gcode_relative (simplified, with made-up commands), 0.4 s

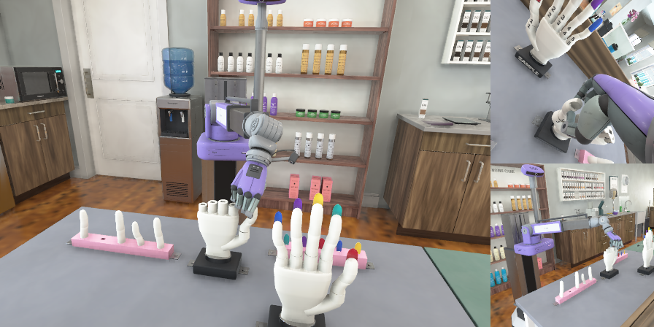R 826 98 960, -3 -16 -99, 97 -23 1, 1, tips 17 32 103, 19 62 103, 7 33 70, -8 29 65, -17 31 56. Base. Camera 1468 64 1317, -95 3 -32, 2 100 3

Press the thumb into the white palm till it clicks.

G91 G1 X-0.7 Y0.2 Z0.6 A-0.1 B0.1 C0.1 S0.0
M100 (thumb) 0.0 1.0 -0.5
M100 (middle) 0.0 -0.3 -1.0
